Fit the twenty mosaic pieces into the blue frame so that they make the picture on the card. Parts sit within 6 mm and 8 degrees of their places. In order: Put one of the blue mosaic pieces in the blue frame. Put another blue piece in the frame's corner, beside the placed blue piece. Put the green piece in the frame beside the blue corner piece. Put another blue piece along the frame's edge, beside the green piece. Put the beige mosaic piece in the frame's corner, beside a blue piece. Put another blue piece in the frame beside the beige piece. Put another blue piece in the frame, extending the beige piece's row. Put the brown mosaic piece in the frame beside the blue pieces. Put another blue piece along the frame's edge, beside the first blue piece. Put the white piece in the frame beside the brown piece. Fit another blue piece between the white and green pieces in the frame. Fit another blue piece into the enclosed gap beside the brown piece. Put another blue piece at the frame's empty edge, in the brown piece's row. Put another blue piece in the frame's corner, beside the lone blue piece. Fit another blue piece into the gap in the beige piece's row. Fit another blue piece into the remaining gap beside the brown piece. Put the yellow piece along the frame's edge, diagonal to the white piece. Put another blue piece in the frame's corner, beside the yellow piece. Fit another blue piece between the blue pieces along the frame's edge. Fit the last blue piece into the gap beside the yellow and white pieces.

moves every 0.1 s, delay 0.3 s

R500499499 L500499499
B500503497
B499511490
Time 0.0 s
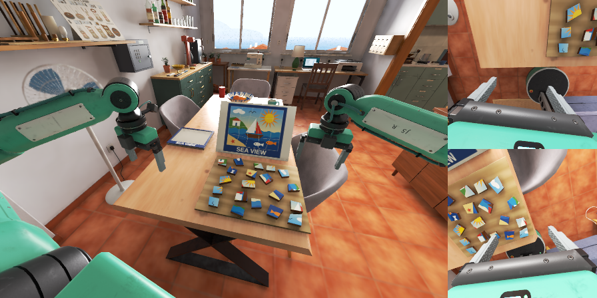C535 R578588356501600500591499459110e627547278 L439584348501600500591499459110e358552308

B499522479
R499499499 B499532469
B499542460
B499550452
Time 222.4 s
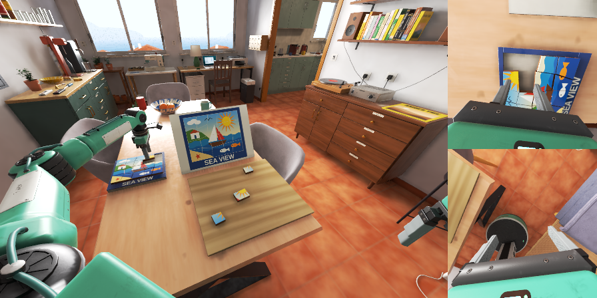C535 R602583283500600500591500459110e657551211 L399631419499600501517501402050e376576330

L529499454499534500500
L531499455499534499500
L533500456499534499500
L534500458499534500500
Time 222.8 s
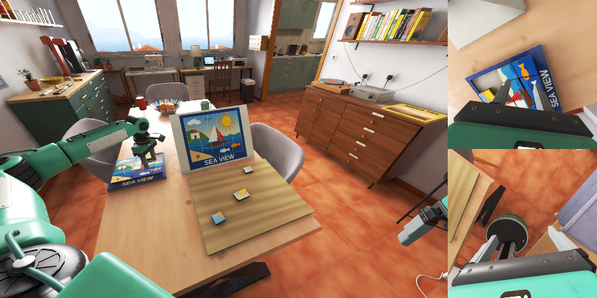C535 R602583283500600500591500459110e657551212 L410630400499600501469501405050e365572319

L535500459499534500500
L536499460499533500500
L538499461499533499500
L540500463499534499500e506503509
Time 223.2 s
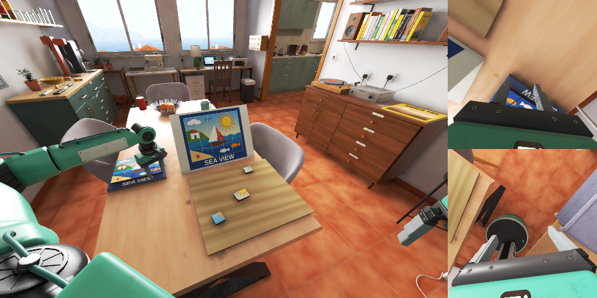C535 R602583284500600500591500459110e657551212 L424631382500600500427500432050e361569314

L540500465500534500500e510507513
L542499467500533500500e515512518
L543500468499533499500
L544500470499533499500
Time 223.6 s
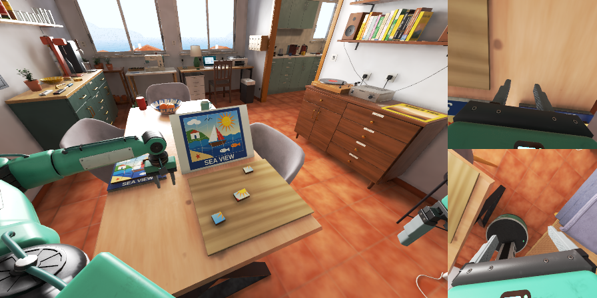C535 R602583284500600500591500459110e657551212 L440630366500600500403500475050e362569315

L545501471500533499500
L546502473500533500500
L547504475500533500500
L548504476500533500500
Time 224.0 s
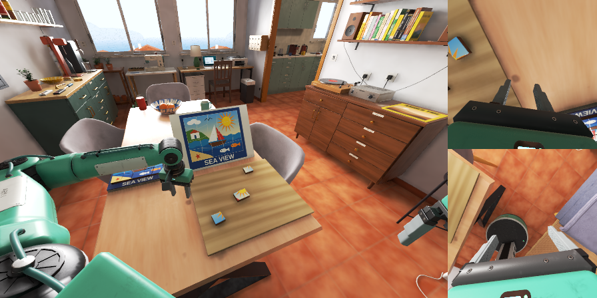C535 R602583284500600500591500459110e657551212 L459631352501600499403501524050e369575323

L547504478500532499500
L544503480500530499500
L536502485500524499500
L527502489500518500500
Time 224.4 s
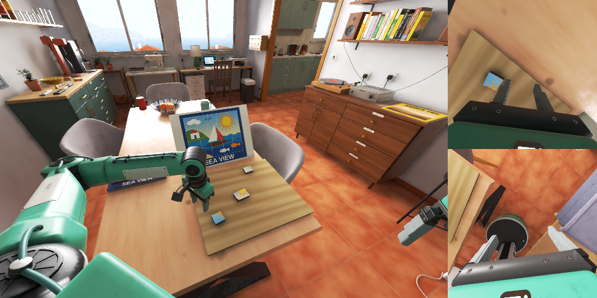C535 R602583283500600500591500459110e657551212 L482633341501600499431501572050e389586338

L516501493500511500500e518502509
L507500496500505499500
hold
L500500499500500500500
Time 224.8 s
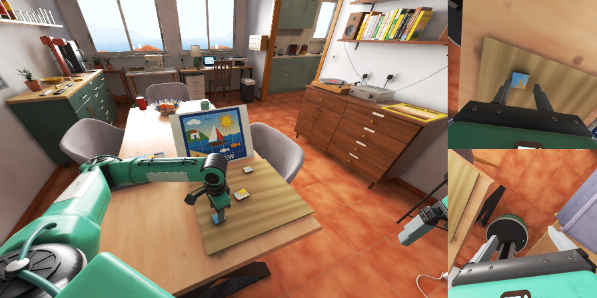C535 R602583283500600500591500459110e657551212 L493634336500600499453501588050e400590344

hold
hold
L499499500
hold
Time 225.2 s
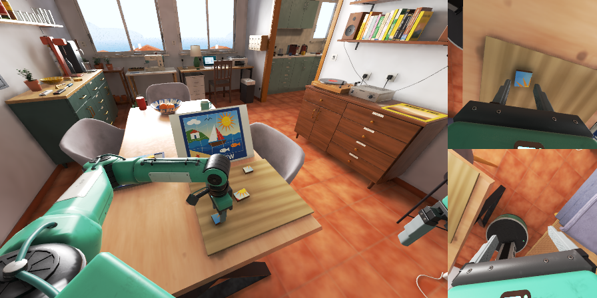C535 R602583283500600500591500459110e657551212 L495634335501600499455501589050e403590345

L498499500
L497500500
hold
hold
hold
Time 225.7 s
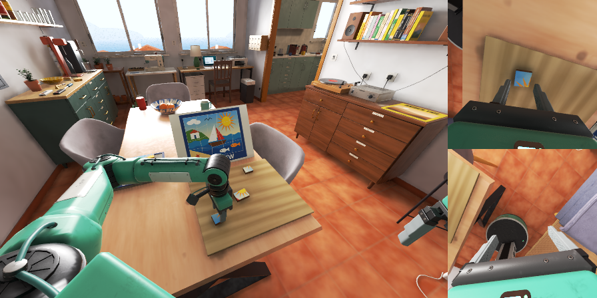C535 R602583283500600500591500459110e657551212 L495634336501600499455501589050e402590345

L500502499
L500506499499500500500
L500510499
L499512499
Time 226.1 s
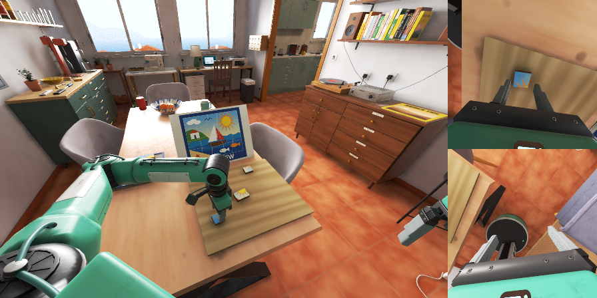C535 R602583283500600500591500459110e657551212 L494634336501600499455501589050e402590344

L499510499
L499508499
hold
L500501499
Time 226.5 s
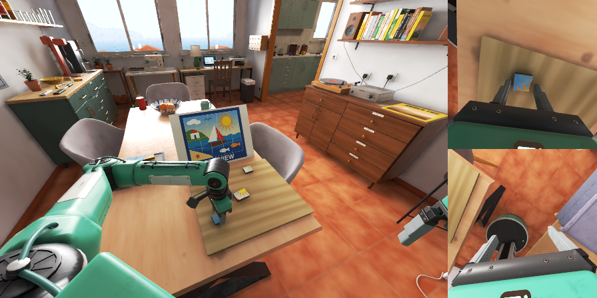C535 R602583283500600500591500459110e657551212 L494639335501600498455502589050e401592343

hold
L500500500500501500474
hold
L499499499500500500500
L499499499
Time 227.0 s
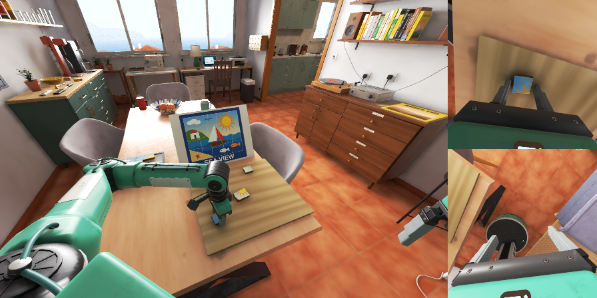C535 R602583283500600500591500459110e657551212 L494640335501600498455502589050e401592343

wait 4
L500499499
hold
L500499499
hold
hold
L500494499
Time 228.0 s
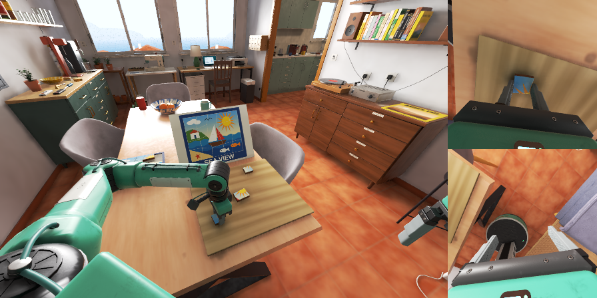C535 R602583283500600500591500459110e657551212 L494640335501600498455502590037e402592343

L499488499
L499482499
L498479500500499500500
L492481502500495500500
L483486504500490500500
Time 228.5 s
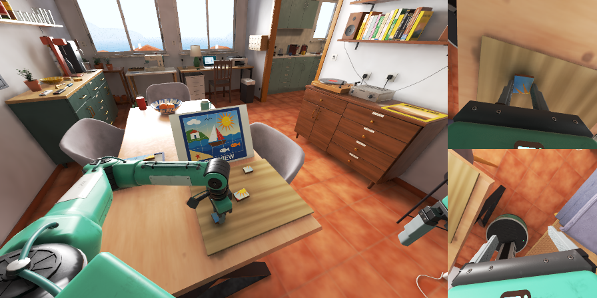C535 R602583283500600500591500459110e657551212 L494637335501600498455502590037e402592344

L469491509500481500500
L457495514500473501500
L450498518500468501500
L448499520501467501500
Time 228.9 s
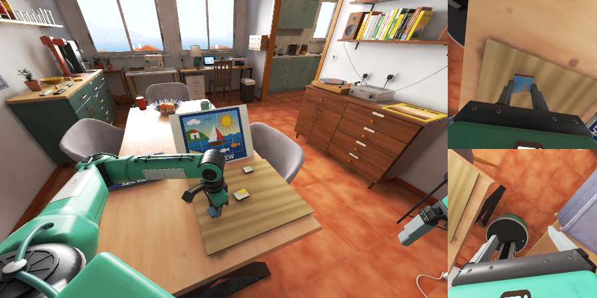C535 R602583283500600500591500459110e657551212 L490630337501600498446502584037e399588343

L448500522501466501500
L450499523500467500500
L451499525500467500500
L452499528501466501500
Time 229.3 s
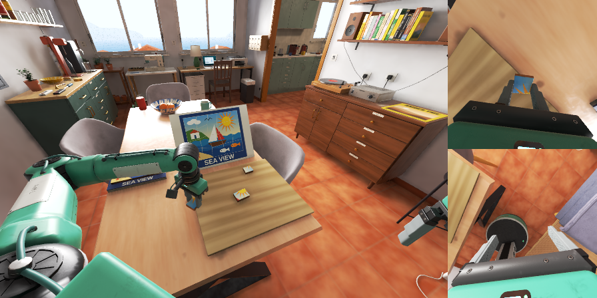C535 R602583283500600500591500459110e657551212 L469630345500600499413501550037e379581332

L453499529501466501500
L455498532501466500500
L457499534501467500500
L459499536500467501500
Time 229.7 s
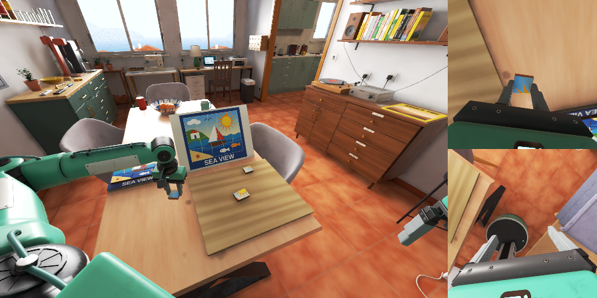C535 R602583284500600500591500459110e657551212 L448630357500600499400500501037e365572319

L461499538500466501500
L464499540501466500500
L467499543501466500500
L470500545501467501500e509506513
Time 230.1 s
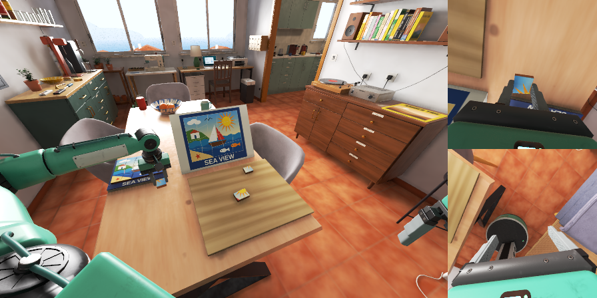C535 R602583284500600500591500459110e657551212 L427630375500600499415499447037e359567312

L474501548501467501500
L477502550501466501500
L481504551501466500500
L485504552501467500500
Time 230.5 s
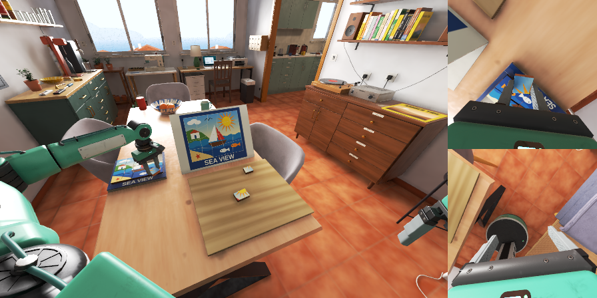C535 R602583284501600500591500459110e657551212 L415630392500600500446500416037e361569314

L489504551501468501500
L493504549501470501500
L496503541501475501500
L499502530501481501500
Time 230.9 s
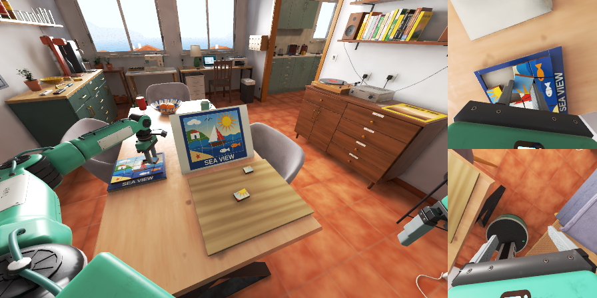C535 R602583283501600500591499459110e657551211 L406633417500600500499500400037e375576329

L501500518501489501500
L502498508501495500500
L501498502501498500500
hold
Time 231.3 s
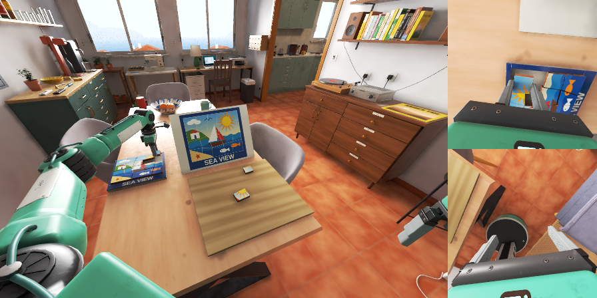C535 R602583283501600500591500459110e657551211 L404634430500600500528500404037e385579337

L501499499
hold
hold
hold
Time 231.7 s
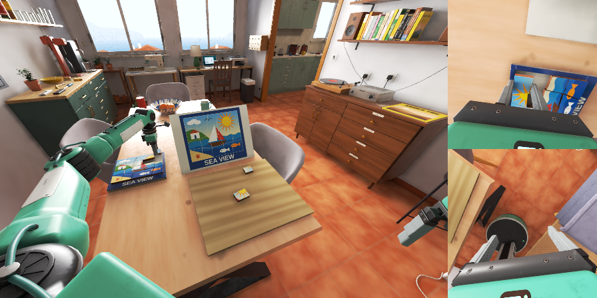C535 R602583283501600500591500459110e657551211 L404634431500600501530501405037e388579339

hold
L501498498
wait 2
L500498499
hold
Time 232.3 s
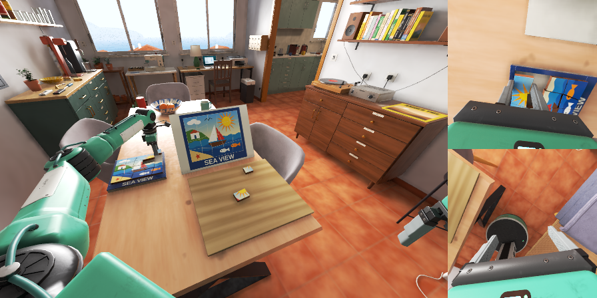C535 R602583283500600500591500459110e657551211 L404634431500600501530501405037e388579339

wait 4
L500499499
L500501499
L499503499501499501500
L500503499
L500503498
L500504498
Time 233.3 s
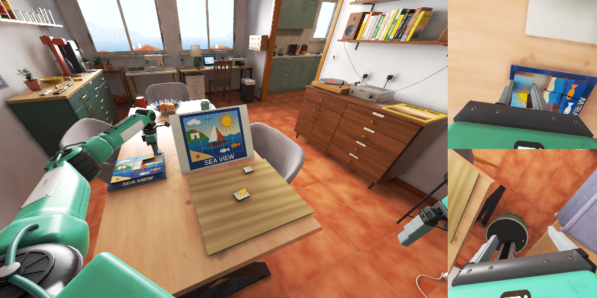C535 R602583283500600500591500459110e657551211 L404635431500600501530501405037e388579339

L500504499
L501504499
L501504499
L500504500
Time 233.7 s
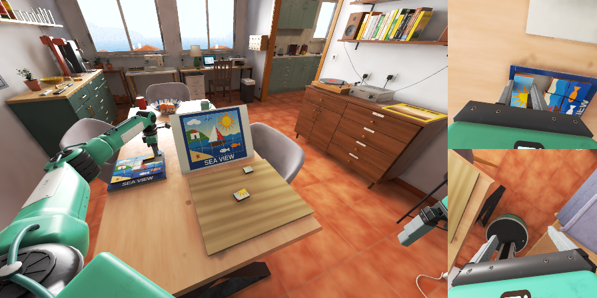C535 R602583283500600500591500459110e657551211 L404637431499600502531502405037e387580338

L500504500
L500504499
L500502499
L500498499
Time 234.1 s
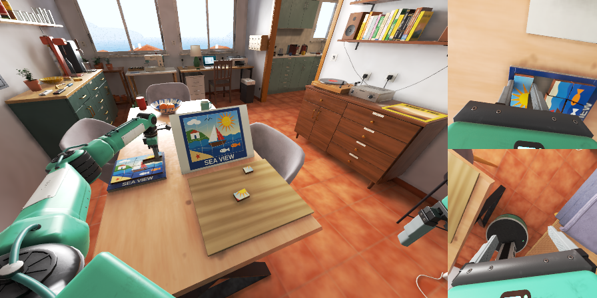C535 R602583283500600500591500459110e657551211 L404639431499600502531502405037e388581339

hold
hold
hold
hold
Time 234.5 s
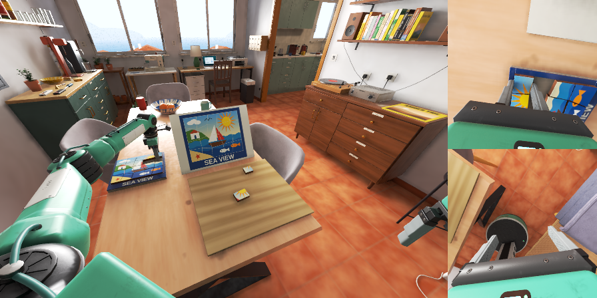C535 R602583283500600500591500459110e657551212 L404640432499600502531502405037e388581339

hold
L500499498500500500510
L500499498500500500508
hold
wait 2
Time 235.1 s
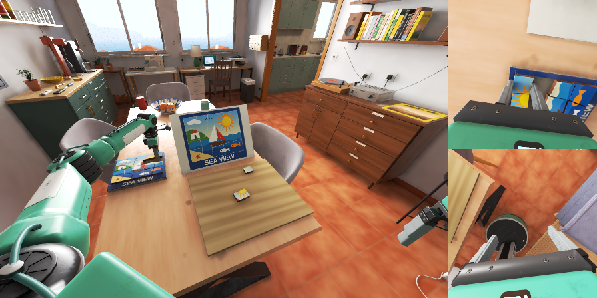C535 R602583283500600500591500459110e657551211 L404640431499600502531502405044e388581339

hold
L500494499
L500489499500500500505
L501484497
L503482492
L506483477
